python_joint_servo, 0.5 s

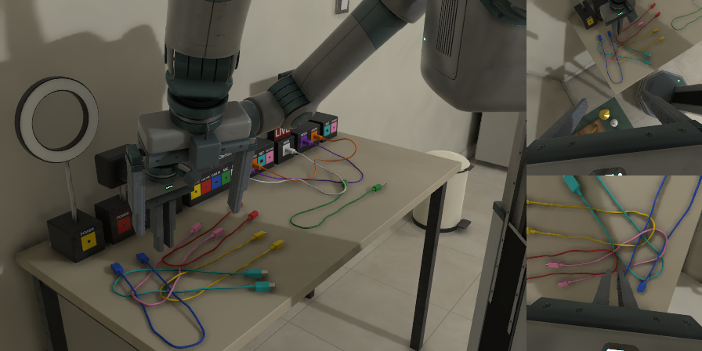R joints 37 18 -51 82 33 -94 -92, 621 -151 816, 8 -8 -99, 71 70 0, 15. L joints -62 136 38 129 78 -34 19, 506 188 1072, 15 -31 -94, -89 -45 0, 128. Torso joints 875. Base. Camera 397 848 1425, 1 -91 -41, -100 -1 0
right.servo_j([0.651, 0.318, -0.887, 1.431, 0.569, -1.648, -1.597])
right.gripper.move(0.015)
left.servo_j([-1.081, 2.378, 0.666, 2.245, 1.369, -0.593, 0.340])
left.gripper.move(0.128)
torso.move(0.875)
base.move(0.000, 0.000, 0.000)

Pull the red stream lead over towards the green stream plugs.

right.servo_j([0.622, 0.258, -0.860, 1.299, 0.509, -1.588, -1.446])
left.servo_j([-1.081, 2.378, 0.666, 2.246, 1.367, -0.593, 0.342])
